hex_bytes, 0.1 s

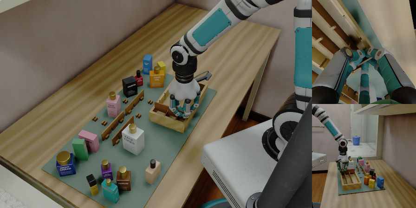R 107 707 714, 7 100 -1, -43 2 -90, 12, tips 0 -9 145, 11 -1 147, 8 15 147, -8 14 147, -11 -2 147. Base. Camera 1545, 1 69 73, 100 -1 0

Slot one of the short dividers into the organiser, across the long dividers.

8007FF80A81280D800FFF800800800800800800800800800800800800800800800800800800
